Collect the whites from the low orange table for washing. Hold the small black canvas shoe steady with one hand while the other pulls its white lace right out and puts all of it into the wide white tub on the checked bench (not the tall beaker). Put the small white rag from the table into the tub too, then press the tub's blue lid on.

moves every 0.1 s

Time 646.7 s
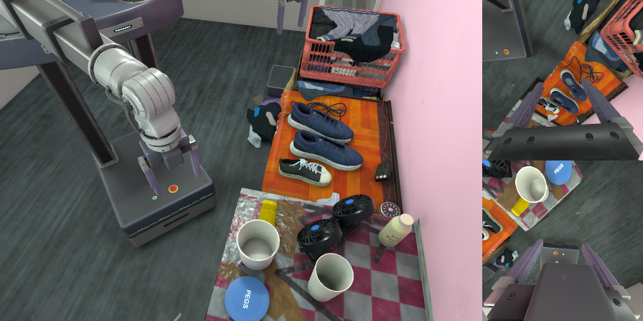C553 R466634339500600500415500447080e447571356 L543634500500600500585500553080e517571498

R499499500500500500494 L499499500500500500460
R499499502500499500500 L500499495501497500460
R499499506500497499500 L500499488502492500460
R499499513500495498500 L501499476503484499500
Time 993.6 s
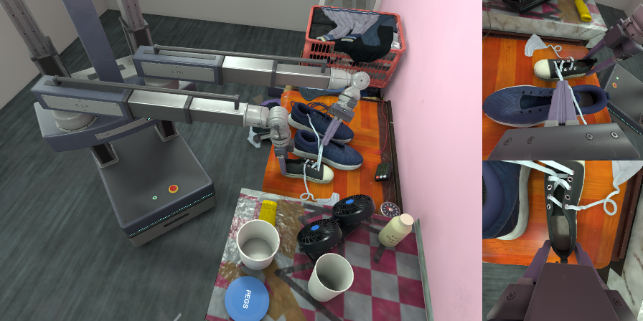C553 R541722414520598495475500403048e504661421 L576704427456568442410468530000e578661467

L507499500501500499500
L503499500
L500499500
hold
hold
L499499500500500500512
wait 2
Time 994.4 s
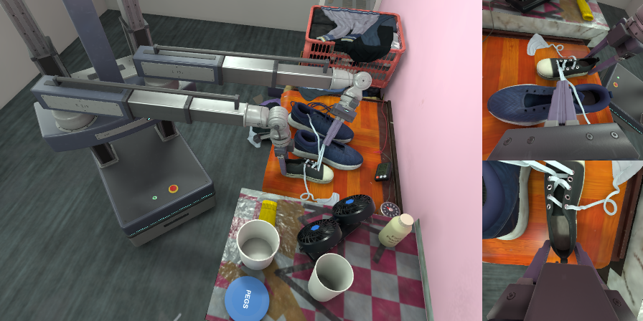C553 R541722414520598495475500403048e504661421 L577705427456569442410468530000e579661466

hold
hold
L500498499
hold
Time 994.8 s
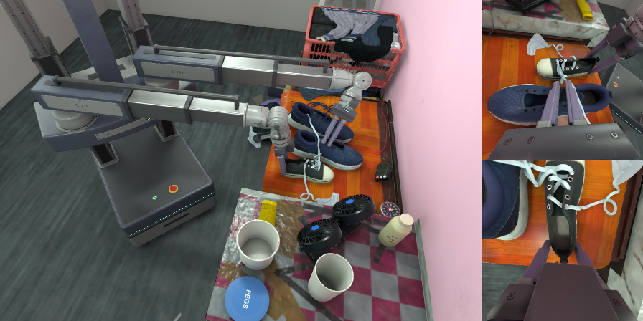C553 R541722414520598495475500403048e504661421 L577704427456569442410468530012e579661466

hold
hold
hold
hold
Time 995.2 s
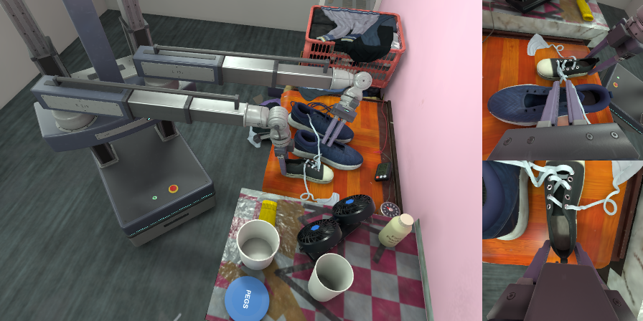C553 R541722414520598495475500403048e504661421 L577704426456569442410468530012e580661466

hold
L501495501498500501510
L501491500496500502500
L501489496495500504500
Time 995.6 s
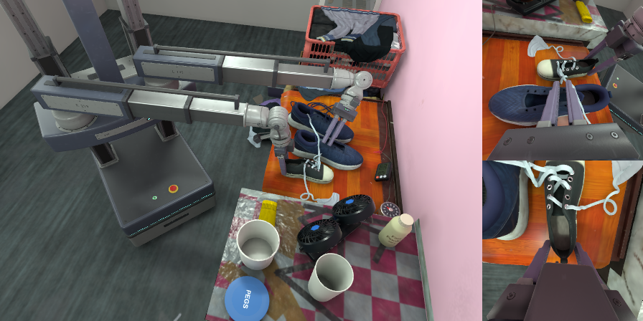C553 R541722414520598495475500403048e504661421 L578703427455567441411468531012e580661467

L498489488496500504500
L493495476499500501500
L488502466502500499500
L486508462504500496500
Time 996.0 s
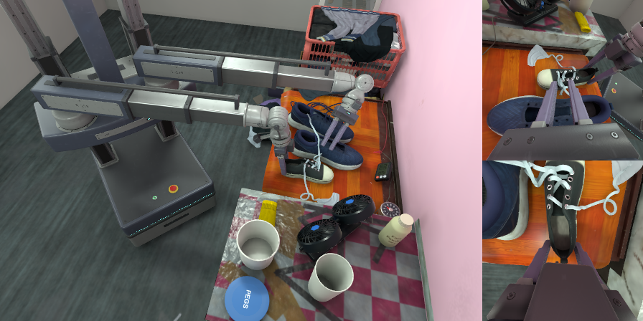C553 R541722414520598495475500403048e503661421 L575702419454564439411466532022e579661461

L487510464506500495500
L489510473506500496500
L492507481505500497500
L496504491
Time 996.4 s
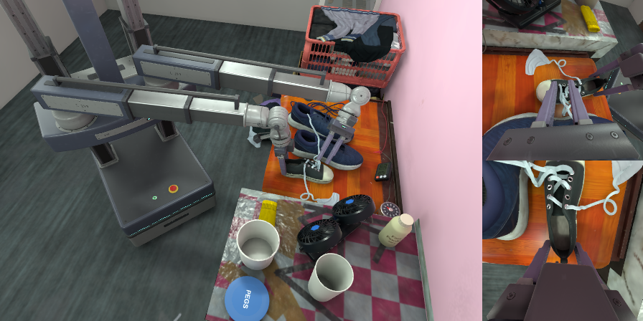C553 R541722414520598495475500403048e504661421 L571706407457571444410469529022e574661449

hold
L500499499500500499500
hold
hold
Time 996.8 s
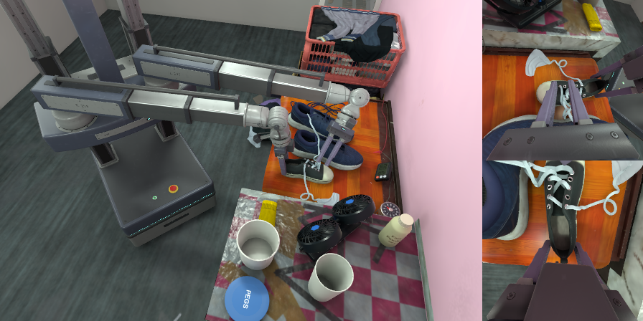C553 R541722414520598495475500403048e504661421 L571706406458572445409470529022e573661448

L499501500502500499490
L498504499503500498500
L497508498505500496500
L497511498507500494500
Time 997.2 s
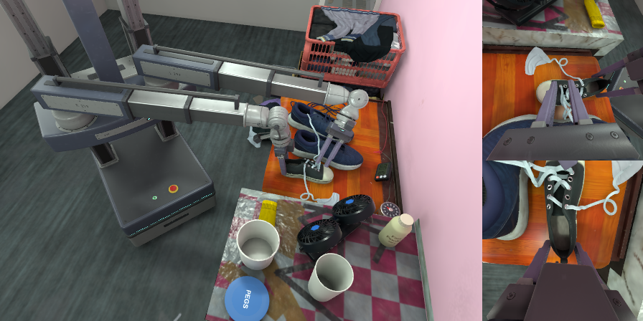C553 R541722414520598495475500403048e504661421 L570708406460575447409471528019e571661446

L497511498507500494500
L498509499507500495500
L498507499506500496500
L499506498505500497500
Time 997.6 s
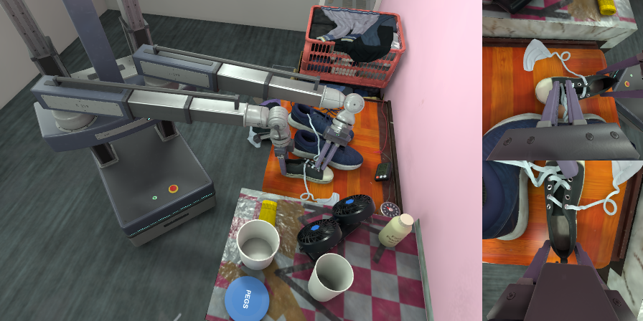C553 R541722414520598495475500403048e504661421 L570713406465582455407475526012e567661442

L499504499504500497500
L499502499
hold
hold
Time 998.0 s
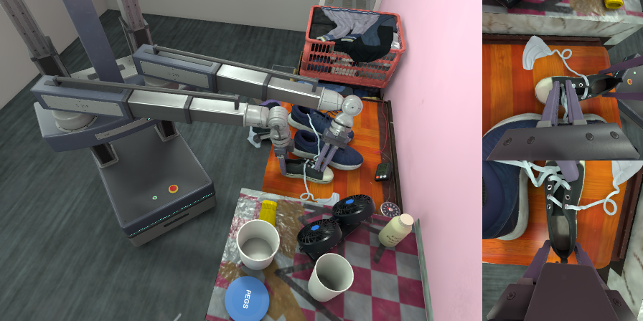C553 R541722414520598495475500403048e504661421 L569714405467585458406476525012e566661440

hold
L499499500500500500488
hold
hold
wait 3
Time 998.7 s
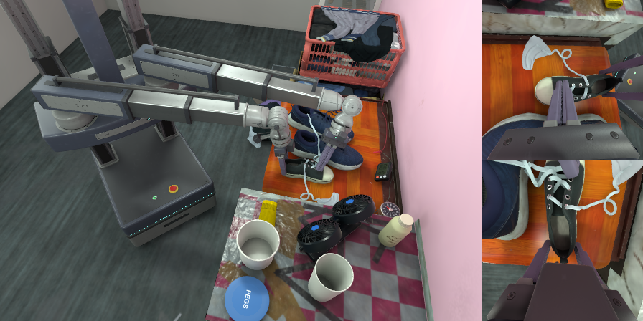C553 R541722414520598495475500403048e503661421 L569714405467585458406476525000e566661440

hold
hold
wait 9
L500497500497499499500
L501495501495498498500
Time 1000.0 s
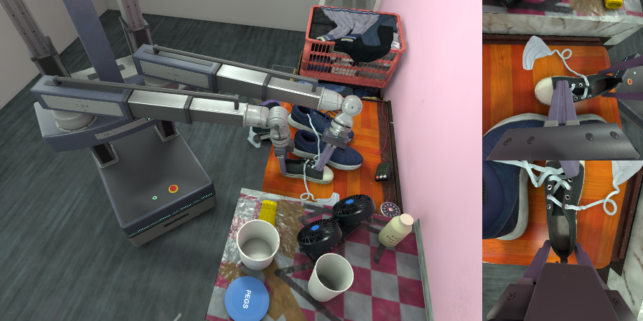C553 R541722414520598495475500403048e503661421 L569714405468584457406477525000e566661440

L502492505491497497500
L504489508489497497500
L508485516488498499500
L512483523489499502500
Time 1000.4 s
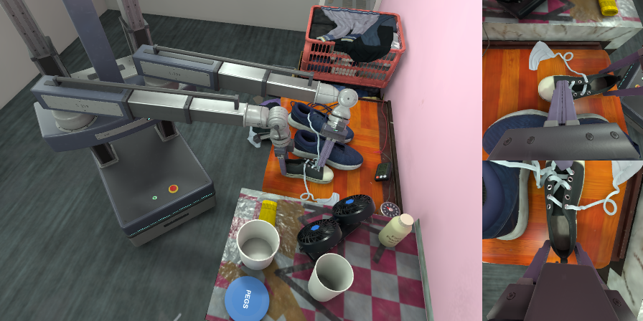C553 R541722414520598495475500403048e503661421 L571710408472579445404483524000e564661450

L514482529489500504500
L514482530490500504500
L514484532492500504500
L514486534493500504500
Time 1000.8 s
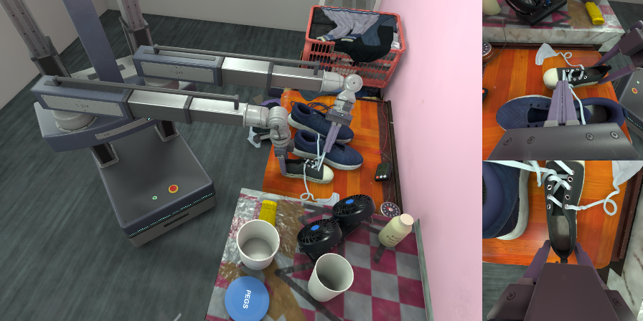C553 R541722414520598495476500403048e503661421 L577704420468569435405481526000e572661465

L514487534494500503500
L513488535495500503500
L513491535496500502500
L512493535
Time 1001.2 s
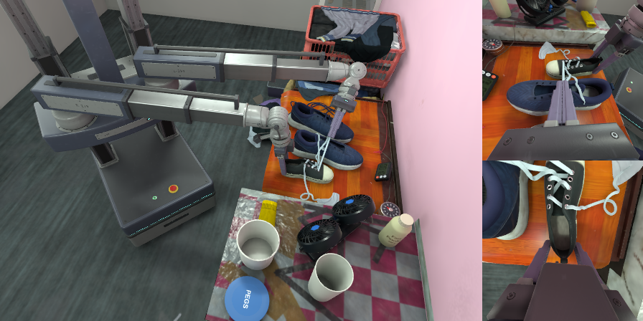C553 R541722414520598495476500403048e503661421 L583700434466562430406480528000e579661480

L510495531498500501500
L507496524
L504497513
hold
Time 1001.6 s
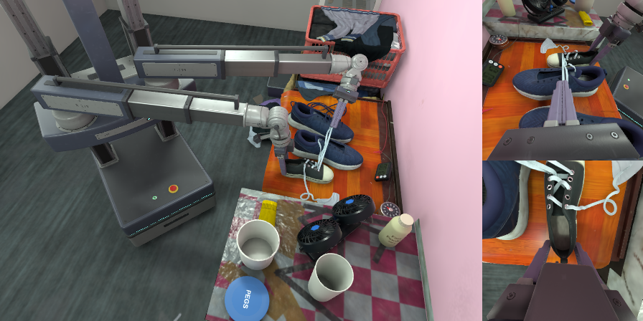C553 R541722414520598495475500403048e503661421 L586699444465560428406479528000e582661489

hold
hold
hold
hold
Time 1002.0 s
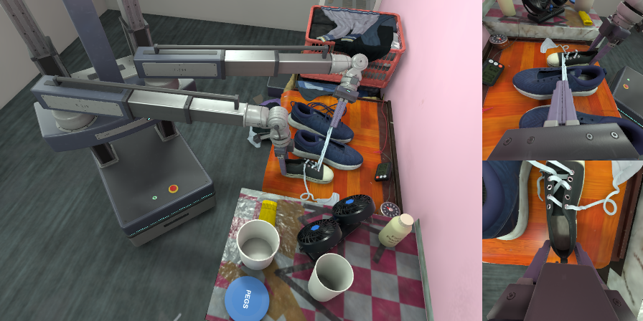C553 R541722414520598495475500403048e503661421 L586699444465560428406479528000e582661489

hold
hold
hold
hold
hold
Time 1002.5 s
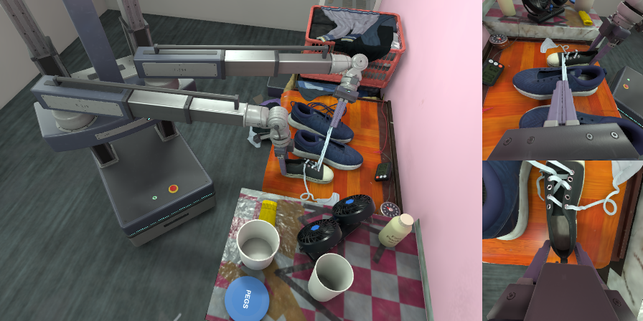C553 R541722414520598495475500403048e503661421 L586699444465561428406479528000e582661489

hold
hold
hold
hold
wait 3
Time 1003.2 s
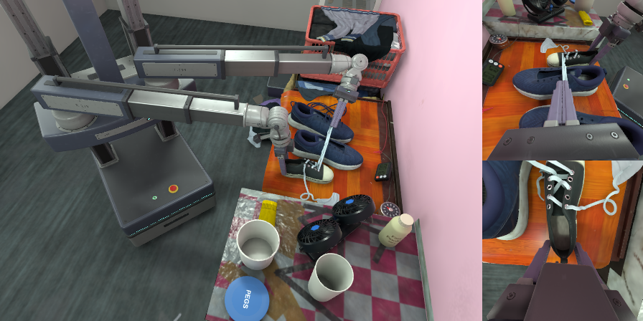C553 R541722414520598495475500403048e503661421 L586699444465561428406479528000e582661489

hold
hold
hold
hold
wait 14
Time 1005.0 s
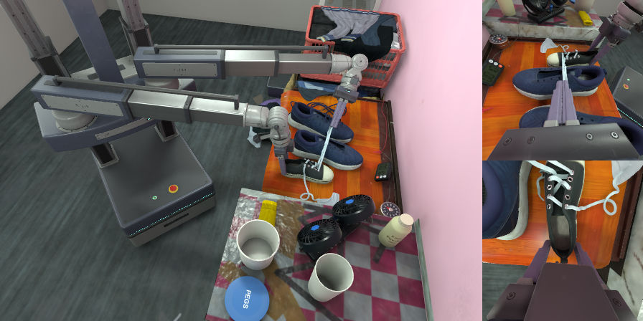C553 R541722414520598495475500403048e503661421 L586699444465561428406479528000e582661489

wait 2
L501500503501500499500
L503502507502500499500
L504504509503500498500
L504504508503500499500
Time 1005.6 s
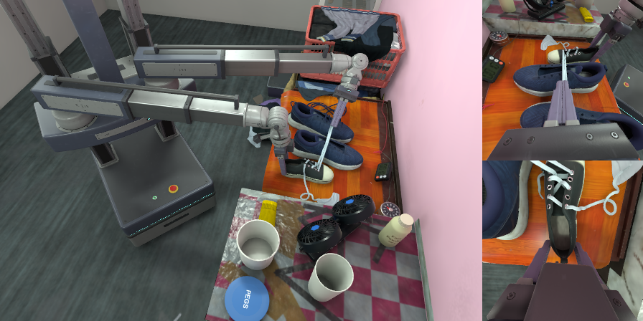C553 R541722414520598495475500403048e503661421 L587701446466562430406480528000e583661490

L502502505502500499500
hold
hold
hold
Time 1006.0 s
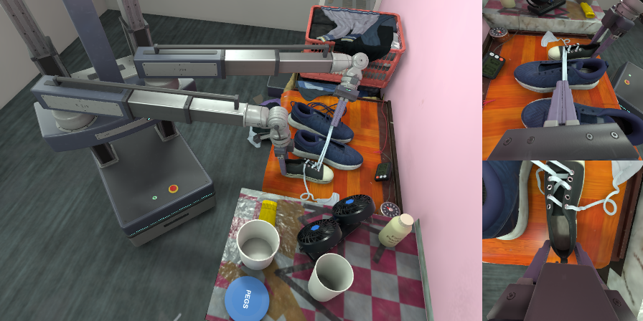C553 R541722414520598495475500403048e503661421 L588701448466564431406480527000e583661491

hold
hold
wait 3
L500498500500500500512
hold
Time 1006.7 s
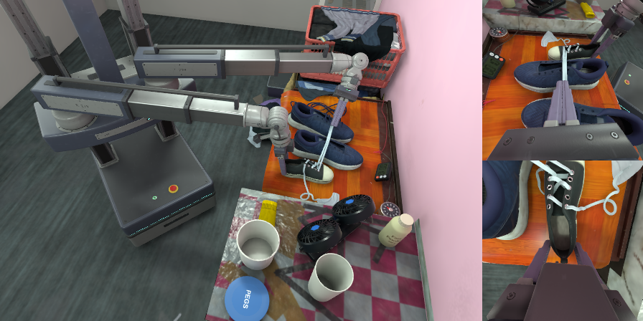C553 R541722414520598495475500403048e503661421 L588701447466564431406480527000e583661491

hold
hold
hold
hold
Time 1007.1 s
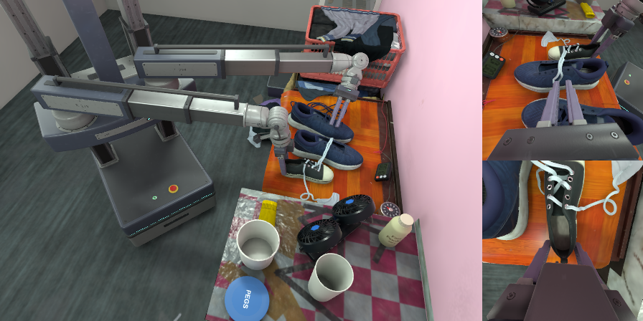C553 R541722414520598495475500403048e503661421 L588701448466564431406480527012e584661491

hold
hold
hold
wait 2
L499494499498500501510
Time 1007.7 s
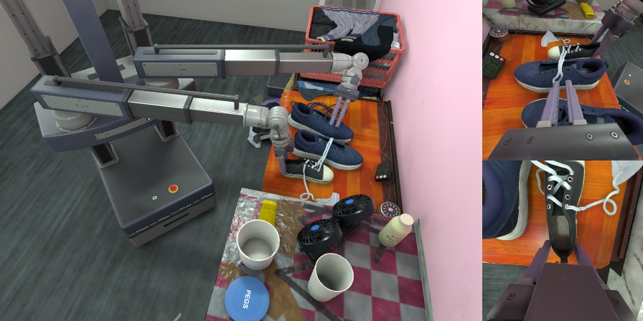C553 R541722414520598495475500403048e503661421 L588701448466564431406480527012e584661491

L499490497496501502500
L497487490494501503500
L494487481495501504500
L488492470498501504500
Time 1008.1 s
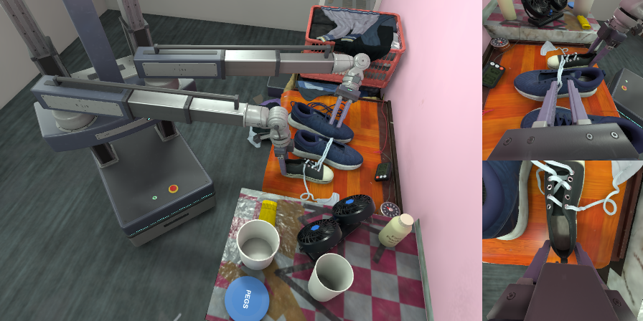C553 R541722414520598495475500403048e503661421 L586697443463557427407477530022e584661490

L484498462502502504500
L481502456504502503500
L481504455505502502500
L481507456506502501500
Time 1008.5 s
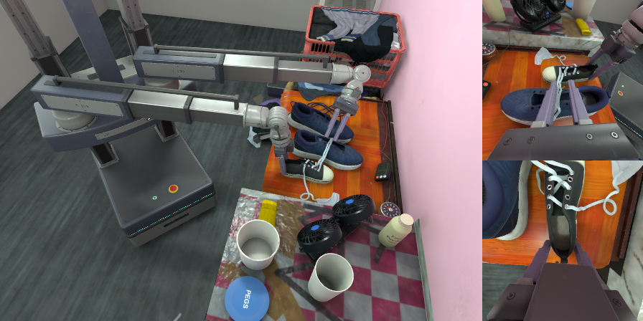C553 R541722414520598495475500403048e503661421 L579699426459560432409472531022e581661474

L482509457508502501500
L482512459510502499500
L483515461511502498500
L487513471509502497500
